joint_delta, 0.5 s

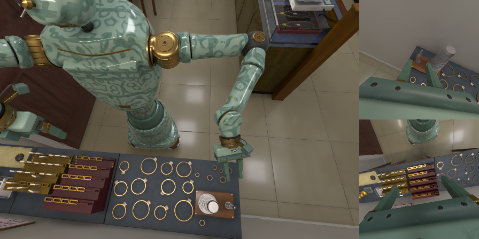R joints 135 34 -99 110 -93 111 -143, 392 -124 1182, 0 0 -100, 0 100 0, 110. L joints 80 99 -84 125 52 -50 -103, 478 492 1036, 79 17 -59, 22 -98 0, 35. Torso joints 327. Base. Camera 533 326 1650, -40 -5 -92, -4 100 -4

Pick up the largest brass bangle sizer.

L417432385436187581727500 B500500500
